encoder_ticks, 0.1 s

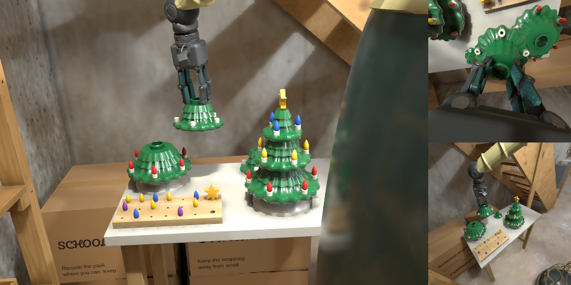R joints 133 0 20 75 -27 -58 79, 904 -84 263, 10 -14 -99, 78 62 0, 40. Torso joints 621. Base. Camera -21 276 504, 85 -37 -36, -42 -91 -6
3562,2045,2273,2907,1735,1385,2951,40,621,0,0,2048

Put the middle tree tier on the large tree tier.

3536,1994,2283,2841,1755,1360,2964,30,621,0,0,2048
